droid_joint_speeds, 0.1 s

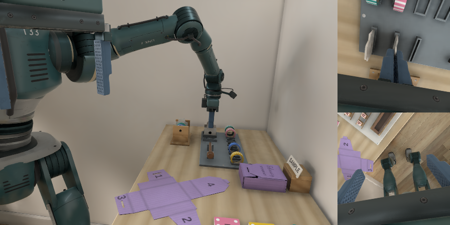R joints 114 12 -91 82 -67 98 -109, 443 -1 1131, 0 0 -100, 0 -100 0, 110. L joints 115 44 118 79 -124 -52 -69, 191 696 866, -1 0 -100, 60 -80 -1, 4. Torso joints 392. Base. Camera 748 -107 1186, -69 67 -27, 70 72 2

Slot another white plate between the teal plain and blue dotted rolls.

[0.00, 0.00, 0.00, 0.00, 0.00, 0.00, 0.00, 0.00, 0.00, 0.00, 0.00, 0.00, 0.00, 0.00, 0.00, 1.00, 0.000, 0.000, 0.000, 0.00]
